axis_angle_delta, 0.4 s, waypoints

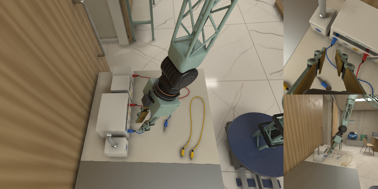R 849 -13 93, 44 7 -89, 18 -98 1, 32. Base. Camera 806 285 818, 3 -53 -85, -99 13 -11

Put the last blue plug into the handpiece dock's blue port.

position: -7.0 -1.8 0.3; rotation: -0.01 0.02 1.00 28.5
base: 0.0 0.0 0.0
